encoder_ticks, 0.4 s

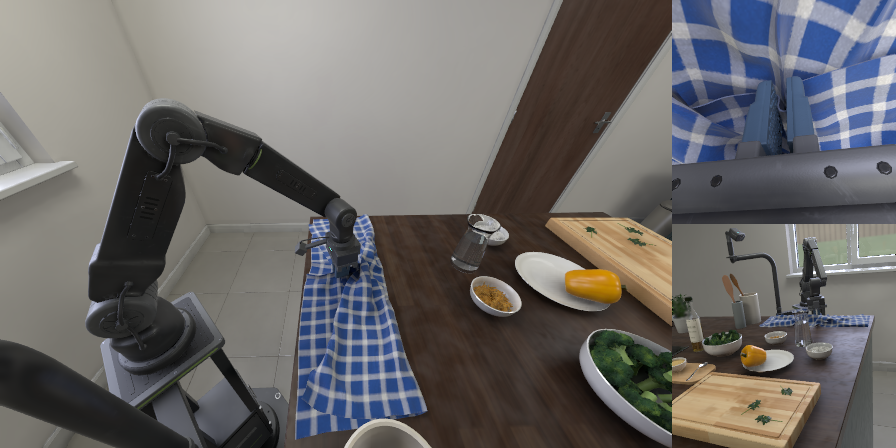R joints 16 28 106 0 46 11, 397 -162 28, 0 0 -100, 45 89 0, 9. Camera 83 -440 492, 59 55 -59, 69 -73 0
2226,2362,3253,2049,2574,2177,9

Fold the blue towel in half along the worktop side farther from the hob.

2226,2367,3254,2049,2568,2177,22
